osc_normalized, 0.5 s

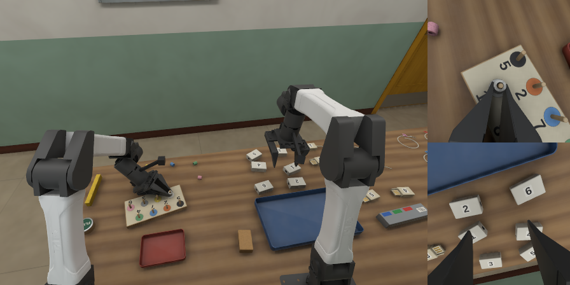R 395 -296 919, 1 2 -100, 0 100 2, 75. L 372 118 831, -24 -61 -75, -93 36 1, 15. Camera -76 -7 1453, 75 -6 -66, -8 -100 0

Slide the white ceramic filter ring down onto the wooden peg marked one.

[0.000, 0.000, 0.000, 0.000, 0.000, 0.000, -1.00, -0.001, -0.002, 0.005, 0.002, 0.005, 0.006, 0.35]
